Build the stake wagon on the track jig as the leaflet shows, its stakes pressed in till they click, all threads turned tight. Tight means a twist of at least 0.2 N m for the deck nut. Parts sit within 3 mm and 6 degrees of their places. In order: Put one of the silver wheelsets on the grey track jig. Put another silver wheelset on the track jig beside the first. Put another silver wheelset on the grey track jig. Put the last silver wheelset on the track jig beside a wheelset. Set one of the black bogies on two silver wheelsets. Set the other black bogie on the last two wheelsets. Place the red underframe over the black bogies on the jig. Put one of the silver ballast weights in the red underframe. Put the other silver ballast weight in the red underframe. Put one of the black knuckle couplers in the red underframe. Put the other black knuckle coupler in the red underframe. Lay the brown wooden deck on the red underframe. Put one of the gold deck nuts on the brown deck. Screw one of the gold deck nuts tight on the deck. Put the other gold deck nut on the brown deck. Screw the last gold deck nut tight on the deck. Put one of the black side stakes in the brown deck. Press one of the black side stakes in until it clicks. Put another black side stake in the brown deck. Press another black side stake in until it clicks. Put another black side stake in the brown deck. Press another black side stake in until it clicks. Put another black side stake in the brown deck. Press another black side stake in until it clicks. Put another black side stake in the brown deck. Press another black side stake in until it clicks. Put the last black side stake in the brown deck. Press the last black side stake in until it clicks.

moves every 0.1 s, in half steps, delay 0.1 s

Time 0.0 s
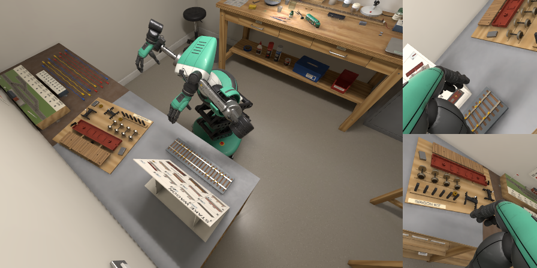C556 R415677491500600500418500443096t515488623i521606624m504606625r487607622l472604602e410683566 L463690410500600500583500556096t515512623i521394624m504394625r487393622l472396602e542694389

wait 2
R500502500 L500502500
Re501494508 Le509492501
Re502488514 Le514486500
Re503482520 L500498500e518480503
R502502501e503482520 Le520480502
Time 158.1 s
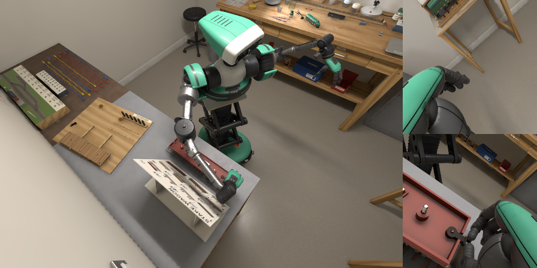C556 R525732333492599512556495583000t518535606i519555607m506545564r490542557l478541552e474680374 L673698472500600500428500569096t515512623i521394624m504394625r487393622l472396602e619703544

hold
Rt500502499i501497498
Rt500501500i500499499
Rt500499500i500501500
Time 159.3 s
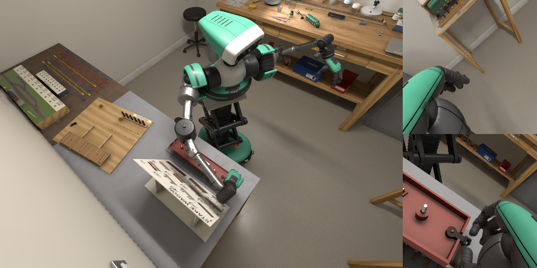C556 R525732333492599512556495583011t518528607i518563608m506544567r490542558l478540553e474680374 L673699472500600500428500569096t515512623i521394624m504394625r487393622l472396602e619703544

R500496500r500501503
R500490500r500500502l500500502
R500480500r500500502
R499472502
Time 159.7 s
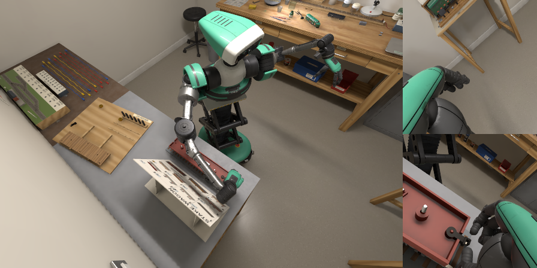C556 R525731333492599512556495583011t518528606i518565608m506544574r490541564l478539558e474680374 L673699472500600500428500569096t515512623i521394624m504394625r487393622l472396602e619703544

R500472500r500500501l501500501
R500478500e496484502
R500486500
hold
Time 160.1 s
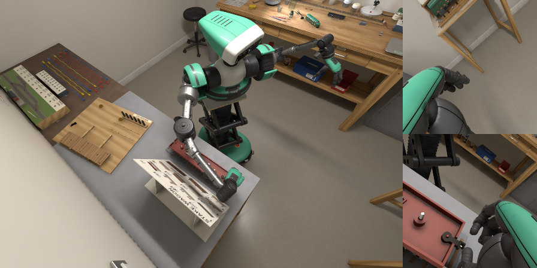C556 R525726333492599512556495583011t518528606i518565608m506544574r490541566l479539559e474678374 L673698472500600500428500569096t515512623i521394624m504394625r487393622l472396602e619703544

hold
hold
R500484500t500499500i500501500
R500468500
R500464500
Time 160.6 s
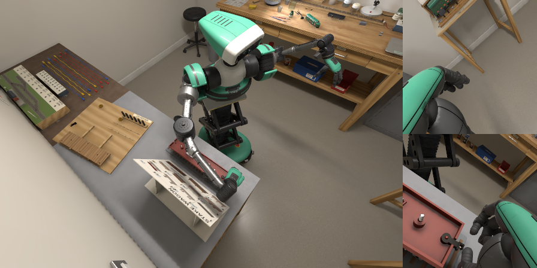C556 R525725333492599512556495583011t518528606i518566608m506544574r490541566l479539559e474677374 L673699472500600500428500569096t515512623i521394624m504394625r487393622l472396602e619703544

R500476500
R500488500
hold
hold
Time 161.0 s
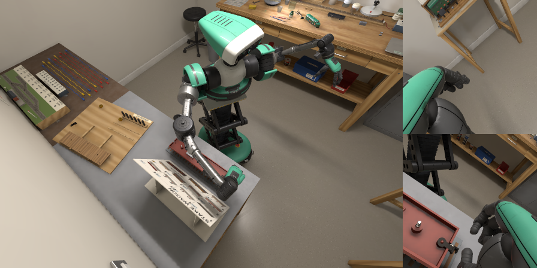C556 R525719333492599512556495583013t518527606i518566608m506544574r490541566l479539559e474675374 L673698472500600500428500569096t515512623i521394624m504394625r487393622l472396602e619703544

hold
B496498499
B489493498
B480487496
B472482495
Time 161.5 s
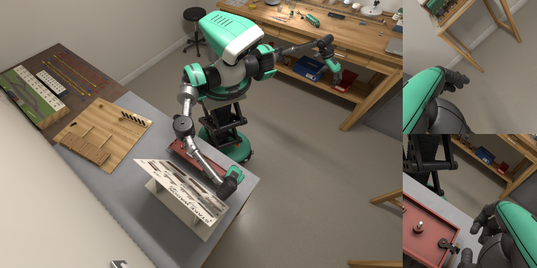C556 R524720334491599512556495583013t518527606i518566608m506544574r490541566l479539559e472675375 L672699472500600500428500569096t515512623i521394624m504394625r487393622l472396602e617703545

R492496504498502499500 B464478493
B457474492
B452471491
B448468490
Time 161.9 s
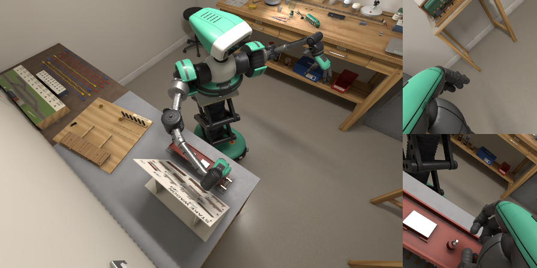C556 R508719344492599512558495581013t518527606i518566608m506544574r490541566l479539559e457675386 L659699479500600500429500571096t515512623i521394624m504394625r487393622l472396602e606703553

B445467490
B443466489
B444466489
B445466489
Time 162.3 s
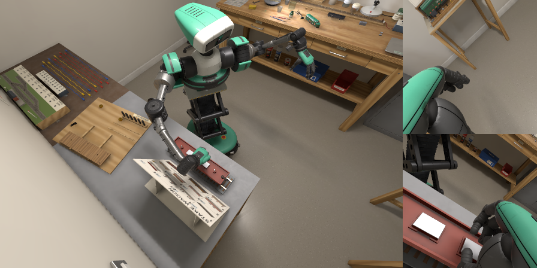C556 R488719358492599512560495580013t518527606i518566608m506544574r490541566l479539559e435675403 L642698490500600500431500572096t515512623i521394624m504394625r487393622l472396602e588703566

B448468491
B452470491
B458474492
B464478493
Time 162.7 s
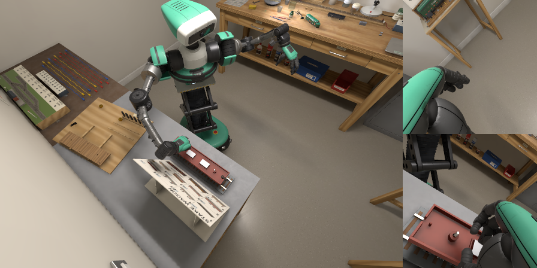C556 R462719376493599512563495578013t518527606i518566608m506544574r490541566l479539559e413675421 L619698504501600500433501574096t515512623i521394624m504394625r487393622l472396602e571703579

B472483495
B480488496
B489493498
B494496499
